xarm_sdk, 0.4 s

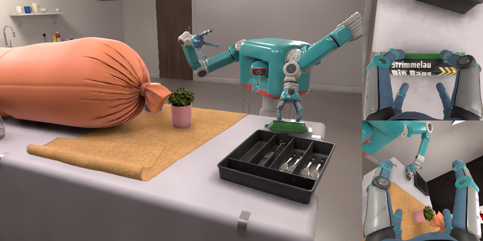R 390 -85 323, -28 96 -7, 92 29 25, 126, tips 0 -73 123, 72 0 123, 0 72 123, -72 0 123. L 291 533 56, 26 34 -90, 95 7 30, 86, tips 0 49 123, 49 0 123, 0 -51 123, -49 0 123. Camera 1124 1551 516, -30 -89 -34, -94 33 -3
right.set_servo_cartesian([389.7, -84.9, 323.2, 105.5, -74.9, -178.6])
right.set_gripper_position(850)
right.move_thumb(0.0, -72.5, 123.2)
right.move_index(72.4, 0.0, 123.3)
right.move_middle(0.0, 72.4, 123.3)
right.move_ring(-72.4, 0.0, 123.3)
left.set_servo_cartesian([291.0, 533.4, 55.6, 161.5, -17.8, 100.3])
left.set_gripper_position(580)
left.move_thumb(0.0, 48.9, 123.3)
left.move_index(49.4, 0.0, 123.2)
left.move_middle(0.0, -50.5, 123.4)
left.move_ring(-49.3, 0.0, 123.1)

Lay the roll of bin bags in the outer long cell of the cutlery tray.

right.set_servo_cartesian([389.9, -84.7, 323.1, 105.5, -74.9, -178.6])
left.set_servo_cartesian([297.2, 542.2, 34.5, 161.5, -17.9, 99.8])
left.set_gripper_position(513)
left.move_thumb(0.0, 45.5, 123.3)
left.move_index(41.6, 0.0, 123.2)
left.move_middle(0.0, -43.2, 123.4)
left.move_ring(-41.4, 0.0, 123.1)
